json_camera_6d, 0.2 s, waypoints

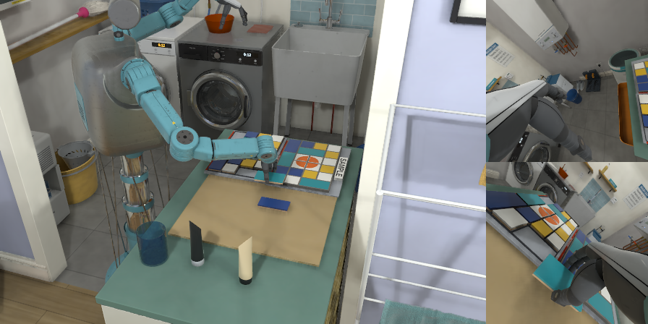R 102 51 1859, 5 83 56, 30 -54 78, 49, tips 15 15 125, 21 78 126, 4 79 125. L -43 -603 2107, 1 85 52, -89 24 -38, 96, tips 15 12 123, 21 -106 124, 4 -106 125. Base. Camera 1084, -1 -85 -52
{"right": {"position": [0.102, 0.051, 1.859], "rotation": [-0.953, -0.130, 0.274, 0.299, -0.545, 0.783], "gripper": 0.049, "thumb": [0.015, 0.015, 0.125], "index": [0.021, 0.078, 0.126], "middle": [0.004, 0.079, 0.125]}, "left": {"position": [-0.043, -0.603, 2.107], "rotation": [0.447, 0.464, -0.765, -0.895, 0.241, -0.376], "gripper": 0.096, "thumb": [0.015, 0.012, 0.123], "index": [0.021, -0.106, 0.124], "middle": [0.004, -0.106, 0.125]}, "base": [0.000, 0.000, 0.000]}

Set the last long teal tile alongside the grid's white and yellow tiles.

{"right": {"position": [0.061, 0.026, 1.899], "rotation": [-0.952, -0.121, 0.280, 0.296, -0.585, 0.755], "gripper": 0.034, "thumb": [0.016, 0.031, 0.122], "index": [0.021, 0.068, 0.124], "middle": [0.004, 0.073, 0.124]}, "left": {"position": [-0.043, -0.603, 2.107], "rotation": [0.446, 0.464, -0.765, -0.895, 0.242, -0.375], "gripper": 0.096, "thumb": [0.015, 0.012, 0.123], "index": [0.021, -0.106, 0.124], "middle": [0.004, -0.106, 0.125]}, "base": [0.000, 0.000, 0.000]}
